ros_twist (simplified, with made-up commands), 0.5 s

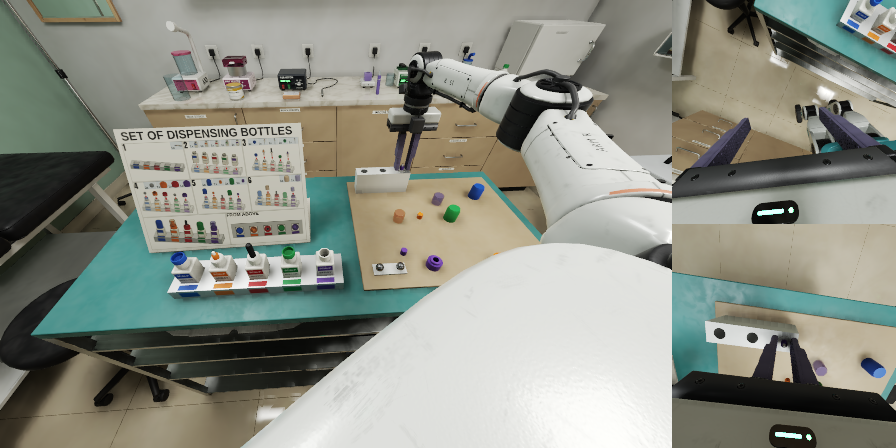R 520 -585 98, 0 0 -100, -54 -84 0, 23. L 330 310 250, 0 0 -100, 0 -100 0, 128. Base. Head -36 46. Camera 135 -47 480, 56 -41 -72, -59 -81 0

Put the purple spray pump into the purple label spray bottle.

right_twist: {linear: {x: 0.000, y: 0.000, z: 0.016}, angular: {x: 0.00, y: 0.00, z: 0.00}}
right_gripper: {position: 0.009}
left_twist: {linear: {x: 0.000, y: 0.000, z: 0.000}, angular: {x: 0.00, y: 0.00, z: 0.00}}
left_gripper: {position: 0.128}
cmd_vel: {linear: {x: 0.000, y: 0.000}, angular: {z: 0.000}}
head: {pan: 0.00, tilt: 0.00}
